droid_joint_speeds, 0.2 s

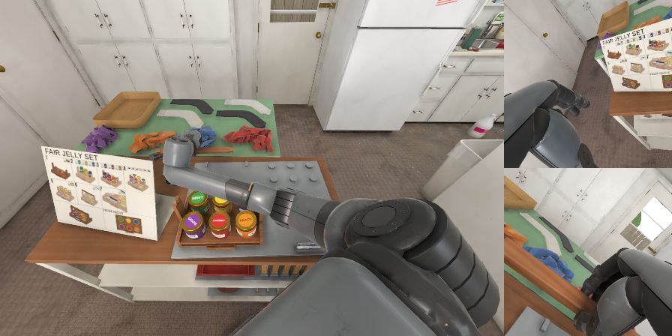R joints 37 19 -36 77 -20 -78 74, 722 -185 194, 31 -21 -93, 78 -50 37, 16, tips 17 30 123, 25 63 124, 6 63 124, -13 42 56. L joints -2 65 43 133 77 -104 25, 417 421 444, 0 0 -100, -100 0 0, 96, tips 17 13 122, 29 -106 123, 6 -107 125, -18 -107 121. Torso joints 735. Base. Head -35 46. Camera 118 -45 691, 57 -40 -72, -57 -82 0

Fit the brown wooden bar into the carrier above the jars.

[-0.05, 0.02, 0.01, 0.12, -0.02, -0.06, -0.02, 0.98, 0.000, 0.000, 0.000, 0.000, 0.000, 0.000, 0.000, 0.000, 0.000, 0.000, 0.000, 0.000, -0.03, -0.05, 0.11, 0.06, 0.03, -0.06, -0.01, 0.00, 0.000, 0.000, 0.000, 0.000, 0.000, 0.000, 0.000, 0.000, 0.000, 0.000, 0.000, 0.000, 0.000, -0.090, 0.000, 0.00, 0.00, 0.00]
